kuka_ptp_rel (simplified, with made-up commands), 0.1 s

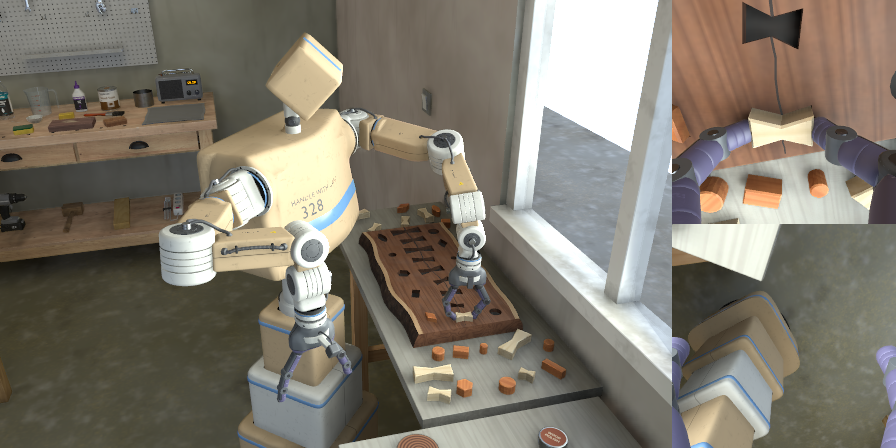R joints 115 67 -114 123 -83 7 -95, 300 -402 167, 0 0 -100, -50 -87 0, 126, tips 0 -74 146, 0 74 147. L joints 90 -1 -115 63 -67 11 7, 437 101 55, -1 -1 -100, 85 52 -1, 34, tips 0 24 144, 0 -27 146. Torso joints 593. Base. Camera 840 -1201 996, -46 77 -45, 87 50 -4

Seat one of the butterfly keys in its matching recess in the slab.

L: PTP_REL {A1 0.43, A2 -0.08, A3 0.22, A4 0.05, A5 -0.38, A6 0.27, A7 0.05}
L: GRIP(20.2)
L: SET_thumb({thumb_x 0.0, thumb_y 19.3, thumb_z 9.8})
L: SET_index({index_x 0.0, index_y -26.8, index_z 17.8})
